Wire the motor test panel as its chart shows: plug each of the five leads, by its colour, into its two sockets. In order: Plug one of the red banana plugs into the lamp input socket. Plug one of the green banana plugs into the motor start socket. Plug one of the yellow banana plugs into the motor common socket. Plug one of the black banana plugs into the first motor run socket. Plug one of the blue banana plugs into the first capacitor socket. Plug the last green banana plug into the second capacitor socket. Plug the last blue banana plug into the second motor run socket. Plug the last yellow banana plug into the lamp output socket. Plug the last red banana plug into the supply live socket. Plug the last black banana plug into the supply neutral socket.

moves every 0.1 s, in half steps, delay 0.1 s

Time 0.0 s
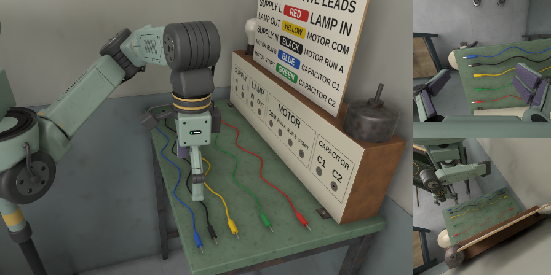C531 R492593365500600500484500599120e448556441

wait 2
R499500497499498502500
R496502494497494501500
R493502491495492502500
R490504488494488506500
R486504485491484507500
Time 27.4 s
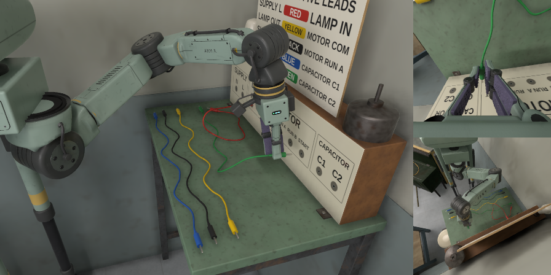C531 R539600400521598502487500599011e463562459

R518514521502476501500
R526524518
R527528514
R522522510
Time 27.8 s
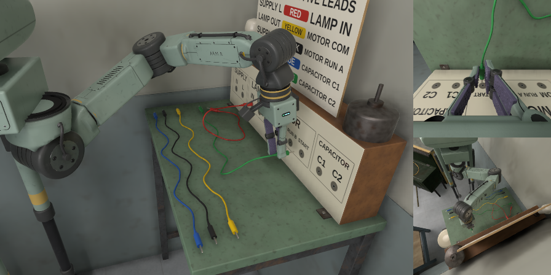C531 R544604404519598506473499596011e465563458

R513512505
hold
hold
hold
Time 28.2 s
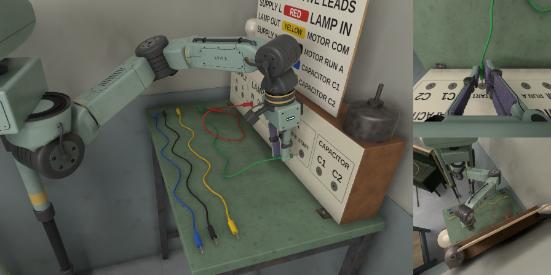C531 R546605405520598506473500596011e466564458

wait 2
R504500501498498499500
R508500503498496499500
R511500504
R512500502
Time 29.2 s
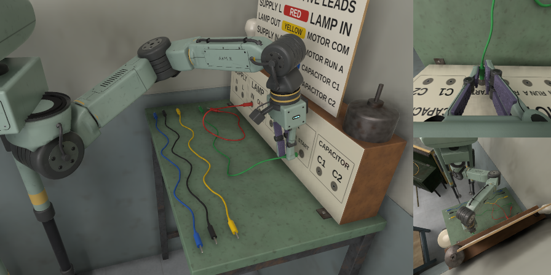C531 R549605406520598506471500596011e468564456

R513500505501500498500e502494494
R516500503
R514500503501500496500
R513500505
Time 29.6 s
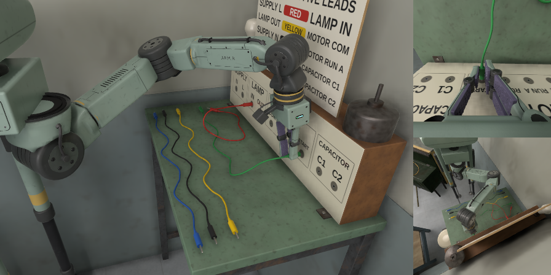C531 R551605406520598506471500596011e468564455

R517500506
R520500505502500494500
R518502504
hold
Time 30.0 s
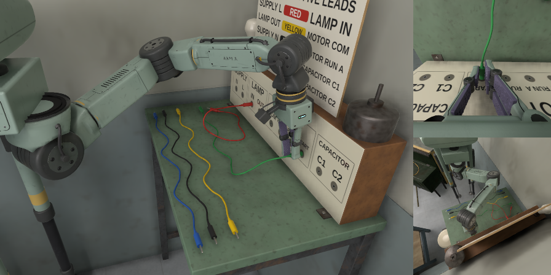C531 R552605407520598506472500596011e469564455

R511500504499498496500
R508500503499498497500
R502500501
R498500499500500500500
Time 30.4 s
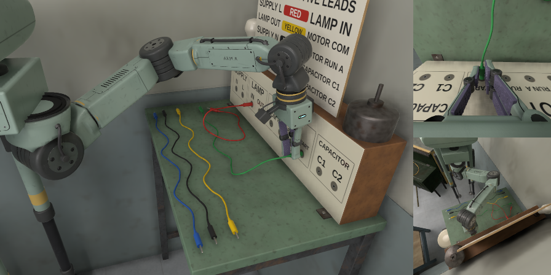C531 R552605407520598506471500596011e469564455

R496500499
hold
hold
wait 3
R500500500500500500500
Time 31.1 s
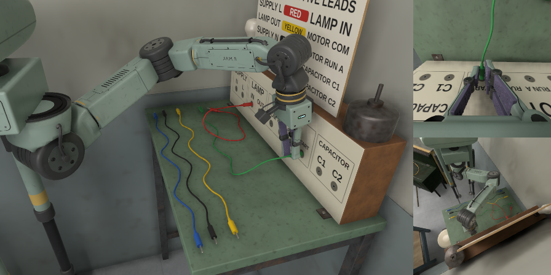C531 R552605407520598506471500596011e469564455

hold
hold
hold
R498500499500500500516
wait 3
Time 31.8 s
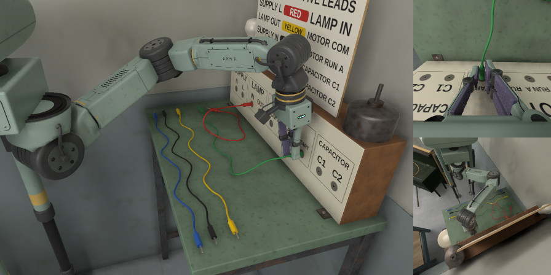C531 R552605407520598506471500596015e469564455

hold
hold
R500498500
R500496500
R494486498499500502500
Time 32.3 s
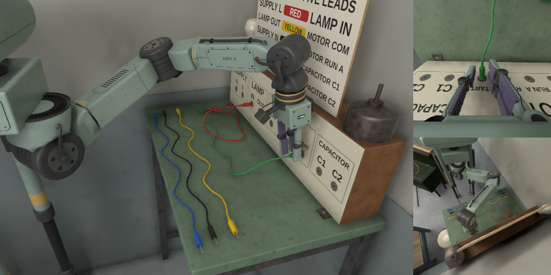C531 R552605407520598506471500596027e469564455

R485470495
R475460487500506500500
R464464475500524500500
R458476464500540500500e486494510
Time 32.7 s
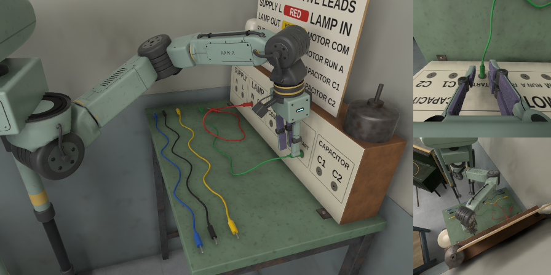C531 R549599405520598505474500597027e467562456

R452490455500550500500e487504512
R453498453500554500500e492512512
R455504452499556502500e499520510
R459504455499554502500e501520509
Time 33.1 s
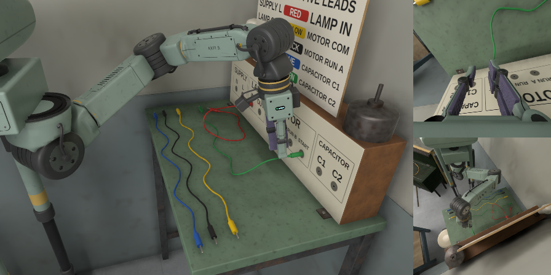C531 R540597397521598499505500600027e465563458

R455504454500556500500e504522508
R455506454500556500500e507522505
R455506452500554500500e511520500
R455506452499554502500e513522498
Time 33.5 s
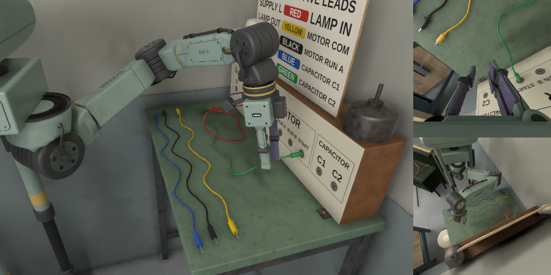C531 R531598388519598491543499590027e465567459

R457508455499554502500e513524498
R456514457499556502500e517526495
R458522457500556500500
R461534461500552500500
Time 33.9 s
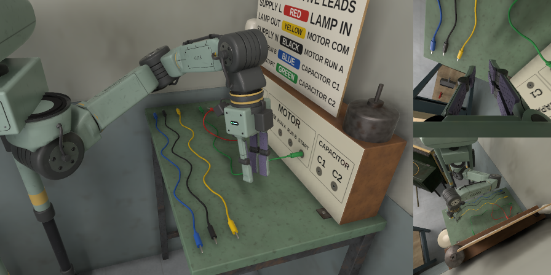C531 R522600378514598485575500567027e468571459

R460556458500552500500
R461568461499546502500
R472558471499534502500e511538500
R485538484500520500500
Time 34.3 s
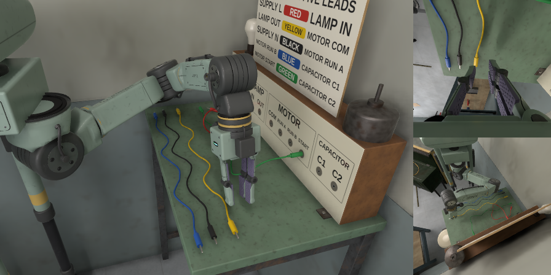C531 R514610369508598481593500536027e472581458

R494518494500510500500
hold
hold
hold
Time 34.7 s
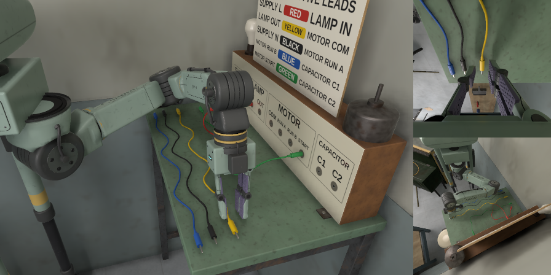C531 R512615367506598480596500526027e473584458

hold
R500514500
R497528501500502500500
R497532501
R500526500
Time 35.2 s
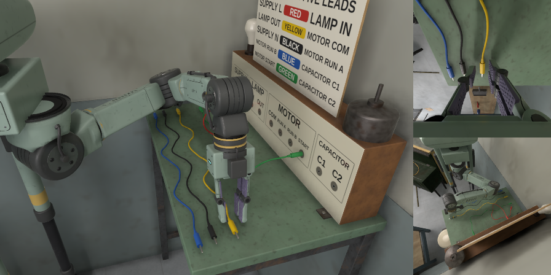C531 R512619368505598480597500526027e473586458

R500520500
R500518500
hold
R500504500
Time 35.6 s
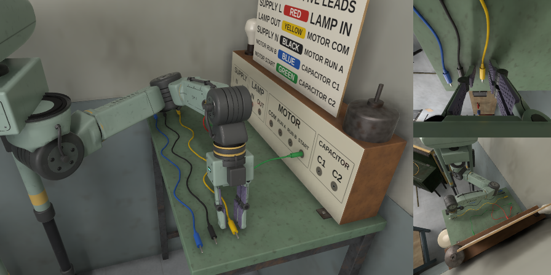C531 R512622367505598480597500526027e473589458

hold
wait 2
R500504500500500500473
hold
hold
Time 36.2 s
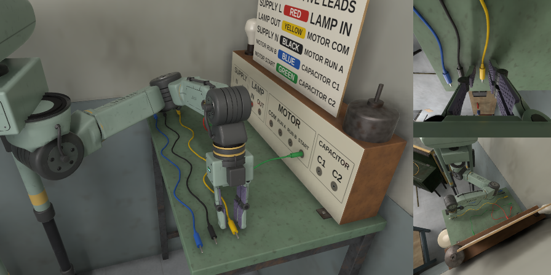C531 R512622368506598480597499526025e473588458

hold
hold
R498502499499500502500
hold
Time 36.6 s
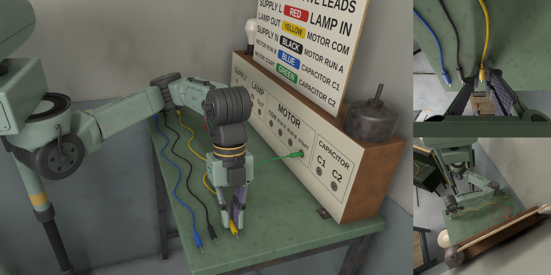C531 R512623368506598480597499526011e473589459

hold
R499492502
R501472504
R505446517500488500500e490464505
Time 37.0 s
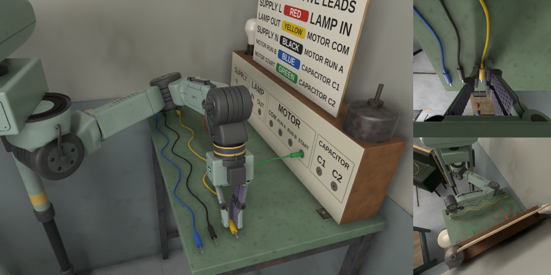C531 R512620368505598480597500526011e473588458

R509426539500470500500e474448514
R516420563500454500500
R517430576500450500500
R520448581500446500500
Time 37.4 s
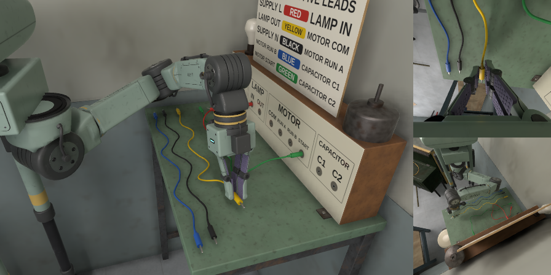C531 R514607377510598482588500547011e468580461

R520470581500448500500e447474530
R521484584500448500500
R520492586502448501500
R520496588502448501500
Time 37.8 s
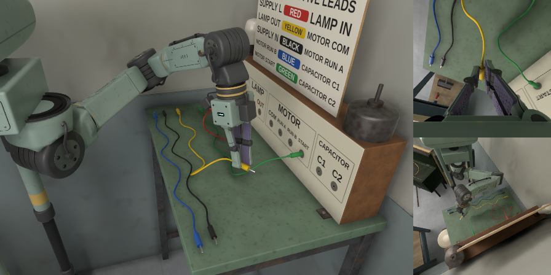C531 R518601396517598487561500579011e455575469

R519496590500448500500e452488521
R520496592500448500500e453488519
R520496592500448500500e457484514
R520498588502448501500
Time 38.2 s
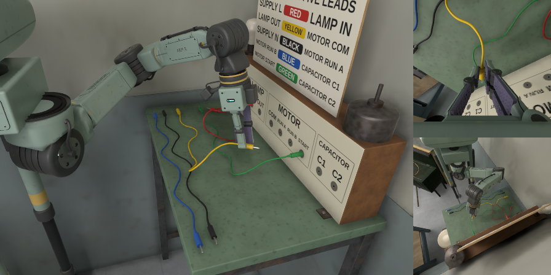C531 R522600413519598493532501595011e447573472

R521496590502446501500
R520496588501448498500
R520496588501448498500
R519500577502454501500e485486501
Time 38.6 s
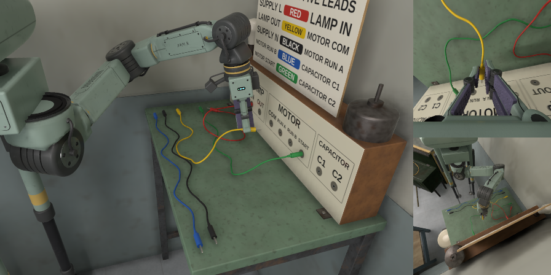C531 R526600431521598500495501600011e441571474

R519506560502464501500e492484497
R523516538503478499500
R527526525
R528528516500498500500
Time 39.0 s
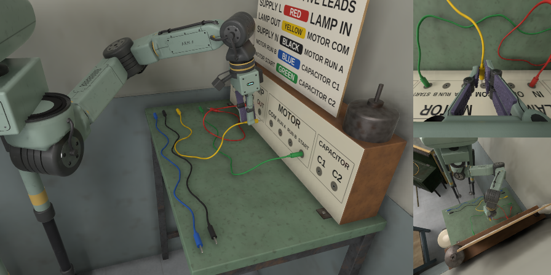C531 R530601443520598506473500596011e439569474

R523522508
R516512503
hold
hold
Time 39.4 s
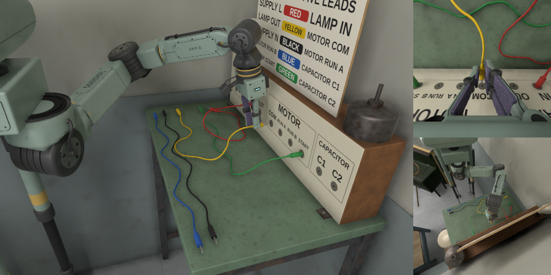C531 R534605444520598506472500596011e443572473

hold
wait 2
R502500501
R505500504
R509500503500498500500
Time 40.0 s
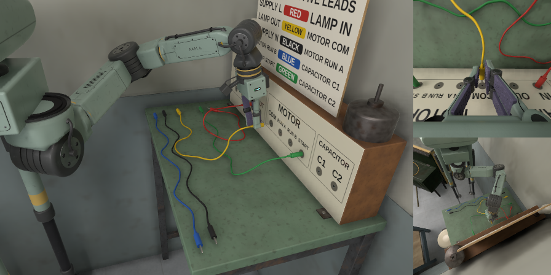C531 R535605444520598506473500596011e442572473

R511500504
R511500504
R511500504
R512500502501500498500
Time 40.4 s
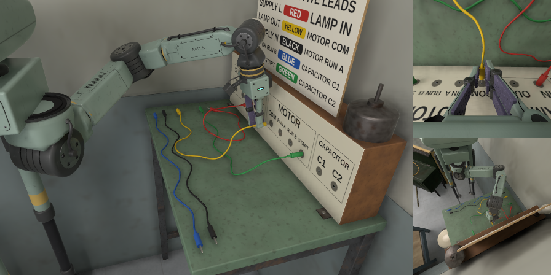C531 R537605445520598506472500596011e445572473

R512500502
R514500503
R515500505
R516500503501500496500
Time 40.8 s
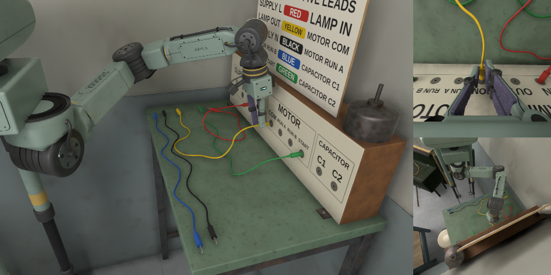C531 R539605446520598506472500596011e446572472

R514500503
R516500503502500494500
R520500505
R518502504
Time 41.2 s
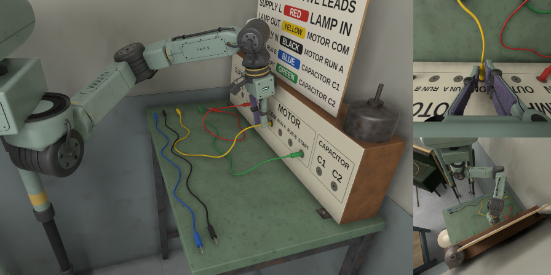C531 R541605446520598507472499596011e447572472

hold
R509500503499500496500
R506500502499500497500
R502500501
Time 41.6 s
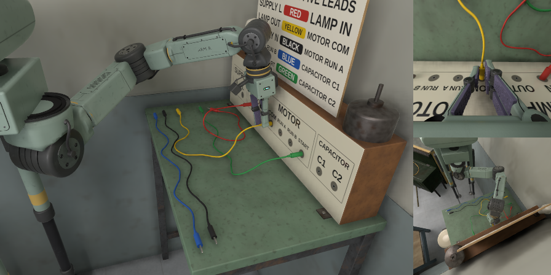C531 R541605446520598506472500596011e448572472

R498500499500500500500e493494502
R496500499
hold
hold
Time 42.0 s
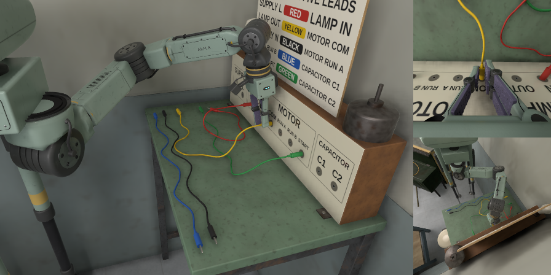C531 R541605446520598506472500596011e447572472

hold
hold
hold
R500500500500500500500
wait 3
R498500499500500500516
hold
hold
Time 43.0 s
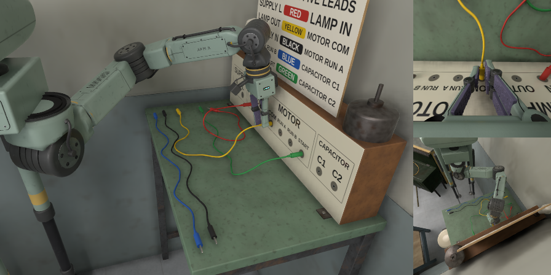C531 R541605446520598506472500596012e447572472

hold
hold
hold
R500498500
R498496499
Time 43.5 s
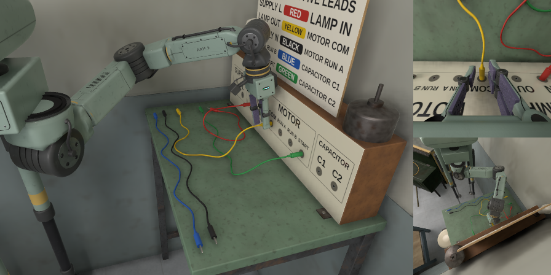C531 R541605446520598506472500596027e447572472

R494488498
R486472493499500502500
R476460479499506502500
R464462451500522500500
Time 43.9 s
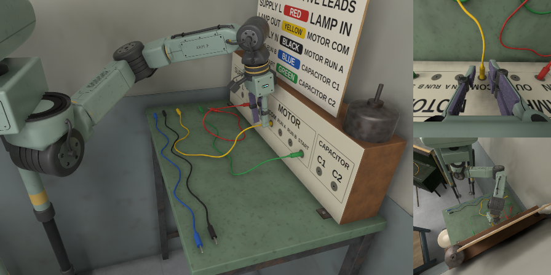C531 R539603446520598506472500596027e446571472

R457476425500540500500e486494503
R453490407500550500500e492500504
R452498396500554500500e502504501
R450504391499556502500
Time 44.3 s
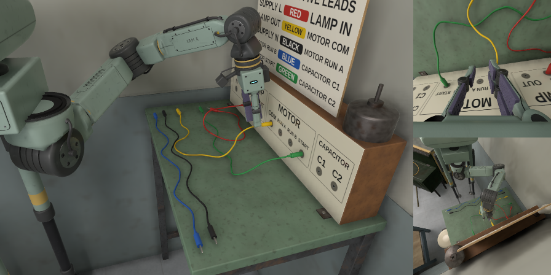C531 R530597429521598501500499600027e444569472

R452506391499554502500
R450506391499556502500
R452504391497556501500e534510487
R450504389497556501500e538506484
